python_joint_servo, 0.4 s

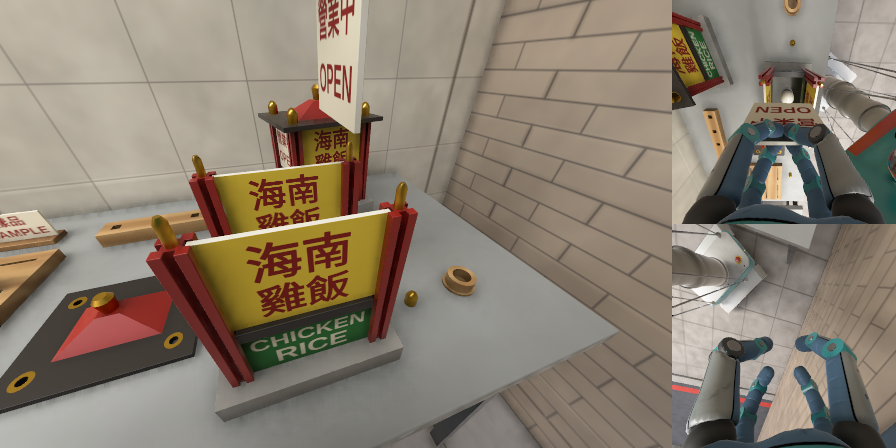R joints 109 114 -93 137 -68 89 -52, 273 -400 323, 0 0 -100, 8 -100 0, 37, tips 0 -25 123, 25 0 124, 0 25 123, -25 0 123. L joints 99 41 -61 107 -72 101 -11, 366 76 363, -1 1 -100, -19 -98 -1, 5, tips 0 9 123, 9 0 122, 0 -10 123, -11 0 123. Torso joints 418. Base. Head 15 35. Camera 162 22 307, 79 21 -57, 26 -97 0
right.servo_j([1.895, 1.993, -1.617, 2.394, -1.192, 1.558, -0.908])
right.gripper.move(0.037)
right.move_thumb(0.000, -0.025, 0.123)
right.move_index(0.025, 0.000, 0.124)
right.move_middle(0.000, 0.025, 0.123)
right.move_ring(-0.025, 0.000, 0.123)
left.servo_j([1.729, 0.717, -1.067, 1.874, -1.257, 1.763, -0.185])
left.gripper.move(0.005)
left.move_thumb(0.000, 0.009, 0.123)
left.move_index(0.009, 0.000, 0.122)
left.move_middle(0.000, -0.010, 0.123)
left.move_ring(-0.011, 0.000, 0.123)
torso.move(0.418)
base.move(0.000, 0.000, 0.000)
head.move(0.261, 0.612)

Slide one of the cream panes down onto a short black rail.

right.servo_j([1.895, 1.994, -1.617, 2.394, -1.192, 1.558, -0.909])
right.move_thumb(0.000, -0.026, 0.123)
right.move_index(0.026, 0.000, 0.123)
left.servo_j([1.720, 0.620, -1.105, 1.818, -1.317, 1.724, -0.201])
left.gripper.move(0.000)
left.move_thumb(0.000, -0.001, 0.118)
left.move_index(-0.002, 0.000, 0.116)
left.move_middle(-0.001, 0.003, 0.116)
left.move_ring(0.002, 0.000, 0.116)
head.move(0.260, 0.612)
